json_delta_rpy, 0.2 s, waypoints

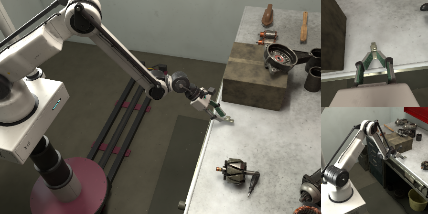R 846 282 36, 73 -1 -68, -1 -100 0, 15. Camera 966 -586 1107, -28 60 -75, 94 32 -10

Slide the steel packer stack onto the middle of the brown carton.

{"arm": {"position": {"x": 0.0, "y": 0.0, "z": 13.0}, "grip": 0.00}}
